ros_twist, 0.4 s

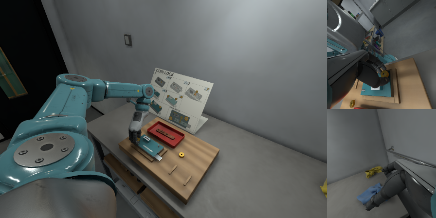R 425 -269 226, 36 77 -53, 92 -38 6, 96, tips 15 -12 123, 21 106 124, 4 106 125. L 299 531 87, 0 0 -100, 74 67 0, 19, tips 14 -30 124, 24 -64 126, 5 -64 125. Base. Head 55 34. Camera 124 72 570, 48 68 -55, 82 -58 0

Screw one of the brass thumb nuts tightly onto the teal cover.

right_twist: {linear: {x: 0.000, y: 0.000, z: 0.000}, angular: {x: 0.00, y: 0.00, z: 0.00}}
right_gripper: {position: 0.096}
right_thumb: {thumb_x: 0.000, thumb_y: 0.000, thumb_z: 0.000}
right_index: {index_x: 0.000, index_y: 0.000, index_z: 0.000}
right_middle: {middle_x: 0.000, middle_y: 0.000, middle_z: 0.000}
left_twist: {linear: {x: 0.002, y: -0.001, z: -0.001}, angular: {x: -0.02, y: -0.01, z: -1.27}}
left_gripper: {position: 0.002}
left_thumb: {thumb_x: 0.005, thumb_y: -0.039, thumb_z: -0.012}
left_index: {index_x: -0.002, index_y: 0.021, index_z: -0.007}
left_middle: {middle_x: 0.000, middle_y: 0.019, middle_z: -0.006}
cmd_vel: {linear: {x: 0.000, y: 0.000}, angular: {z: 0.000}}
head: {pan: 0.00, tilt: 0.00}
